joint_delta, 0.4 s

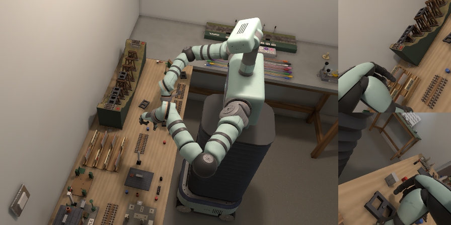R joints 60 30 -69 100 98 -66 -13, 360 50 37, 0 0 -100, -22 98 0, 39, tips 13 4 105, 13 75 105, 5 37 62. L joints 55 90 -42 131 93 -75 69, 428 262 232, 0 0 -100, -97 25 0, 39, tips 13 -4 104, 13 -74 105, 5 -36 62. Torso joints 294. Base. Camera 248 1134 1394, 6 -64 -76, -98 -18 7

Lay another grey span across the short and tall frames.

R498497496498491501502495t500505500i500495500m501500500 L499501501498503502495500t500500500i500500500m500500500 B500500500
